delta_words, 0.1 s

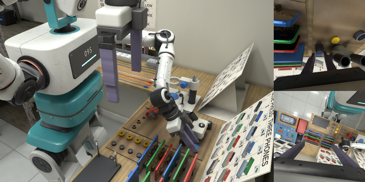R -29 247 420, 0 100 0, 33 0 94, 128. L 223 666 601, 56 81 -16, 27 0 96, 37. Base. Camera 1503, -1 55 83, 100 2 0

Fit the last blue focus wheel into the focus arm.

R right 0 L down 11 B500500500
